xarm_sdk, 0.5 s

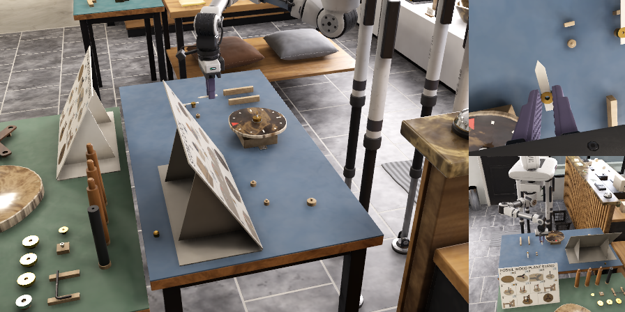R 646 181 107, 0 -1 -100, 28 -96 0, 15. Base. Camera 501 1720 834, 4 -85 -53, -100 -3 -3
arm.set_servo_cartesian([646.3, 180.9, 106.6, 179.7, 0.1, 16.3])
arm.set_gripper_position(114)
base.move(0.0, 0.0, 0.0)

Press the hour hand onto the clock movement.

arm.set_servo_cartesian([535.7, 261.7, 128.1, 179.9, 0.4, 16.3])
arm.set_gripper_position(1)
